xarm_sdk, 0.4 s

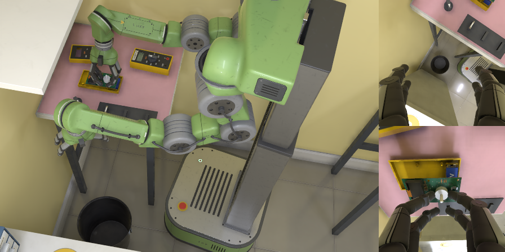R 523 11 72, -5 24 -97, -98 -18 1, 22, tips 18 -19 147, 18 19 147, -18 15 146, -18 -12 145. L 460 300 141, 15 -21 -97, -76 -65 2, 126, tips 18 74 147, 18 -74 147, -18 -74 147, -18 74 147. Base. Camera -10 858 1366, 12 -51 -85, -94 -33 7
right.set_servo_cartesian([523.0, 10.7, 72.5, 179.4, 14.2, -79.9])
right.set_gripper_position(152)
right.move_thumb(18.5, -19.5, 146.8)
right.move_index(18.4, 19.0, 147.0)
right.move_middle(-18.4, 14.7, 145.7)
right.move_ring(-18.4, -12.2, 145.4)
left.set_servo_cartesian([459.9, 299.7, 141.4, 178.5, -14.8, -49.0])
left.set_gripper_position(850)
left.move_thumb(18.4, 74.0, 146.6)
left.move_index(18.4, -74.1, 146.5)
left.move_middle(-18.4, -74.1, 146.5)
left.move_ring(-18.4, 74.1, 146.5)
base.move(0.0, 0.0, 0.0)

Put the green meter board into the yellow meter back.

right.set_servo_cartesian([556.9, -5.3, 50.5, 179.9, 14.0, -79.9])
right.set_gripper_position(50)
right.move_thumb(18.4, -16.1, 145.7)
right.move_index(19.4, 14.1, 145.1)
right.move_middle(-18.4, 15.7, 145.4)
right.move_ring(-18.4, -13.2, 145.4)
left.set_servo_cartesian([460.1, 299.7, 141.1, 178.6, -14.8, -49.0])
base.move(0.1, 0.0, 0.0)
